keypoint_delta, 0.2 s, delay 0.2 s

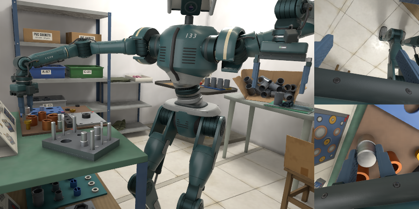R -578 297 1044, 0 100 0, 34 0 94, 31. L 344 82 664, 0 100 0, -83 0 55, 110. Base. Camera 361, 1 22 97, 100 -5 0

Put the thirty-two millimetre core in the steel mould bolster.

R526439475511500530490500472 L500500500 B500500500
